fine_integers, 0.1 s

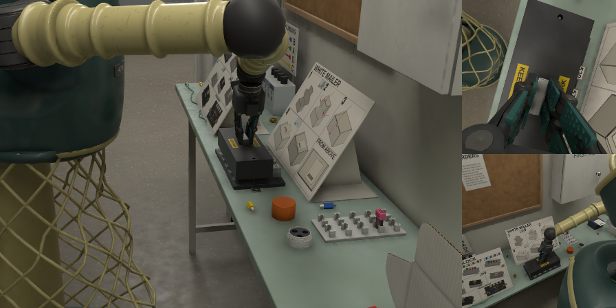R 489 189 956, -10 22 -97, 92 40 0, 16. Camera 741 -1325 1532, -17 91 -38, 98 20 2
48886,18923,95621,-16080,-24425,-1958,1561

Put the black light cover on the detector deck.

48905,18904,95306,-16111,-24423,-1981,25
